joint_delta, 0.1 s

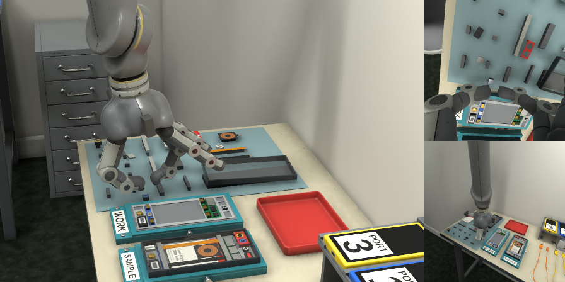R joints 39 55 4 117 36 2 -76, 453 -247 31, 14 0 -99, 99 4 14, 10, tips 0 -18 158, 30 124 157, 0 16 160, -30 121 160. Torso joints 913. Base. Camera 130 -1182 590, 38 81 -44, 91 -42 1

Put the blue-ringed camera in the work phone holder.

R512516512498499485500501t500500500i500500500m500500500r500505496 B500500500
